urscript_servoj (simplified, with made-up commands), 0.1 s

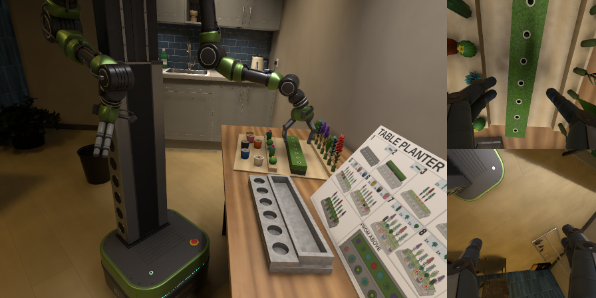R joints -2 -41 117 1 -107 34, 137 -267 119, 7 -35 -93, 89 -40 22, 126, tips 0 -75 146, 12 74 147, -12 74 147. L joints 21 2 81 -11 -43 -163, 497 400 91, 0 0 -100, 84 54 0, 82, tips 0 50 146, 12 -49 147, -12 -49 147. Torso joints 828. Base. Camera 891 -566 453, -59 71 -40, 75 66 6
right: servoj([-0.0378, -0.7188, 2.0417, 0.0108, -1.8666, 0.6005])
right: rq_move(0)
right: set_thumb([0.000, -0.075, 0.146])
right: set_index([0.012, 0.074, 0.147])
right: set_middle([-0.012, 0.074, 0.147])
left: servoj([0.3741, 0.0315, 1.4069, -0.1887, -0.7581, -2.8531])
left: rq_move(90)
left: set_thumb([0.000, 0.050, 0.146])
left: set_index([0.012, -0.049, 0.147])
left: set_middle([-0.012, -0.049, 0.147])
set_torso([0.828])
set_base([0.000, 0.000, 0.0000])

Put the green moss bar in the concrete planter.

left: servoj([0.3697, 0.0325, 1.4037, -0.1810, -0.7532, -2.8688])
left: rq_move(89)
set_base([0.000, 0.000, -0.0002])
